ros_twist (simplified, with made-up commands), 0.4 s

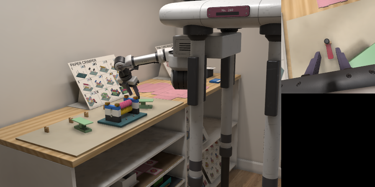R 723 -289 934, 0 -51 -86, -100 0 0, 40. Base. Camera -386 1198 1381, 57 -79 -23, -82 -57 -4

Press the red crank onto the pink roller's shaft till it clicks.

twist: {linear: {x: -0.002, y: -0.001, z: -0.099}, angular: {x: 0.00, y: 0.00, z: 0.02}}
gripper: {position: 0.000}
cmd_vel: {linear: {x: 0.000, y: 0.000}, angular: {z: 0.000}}
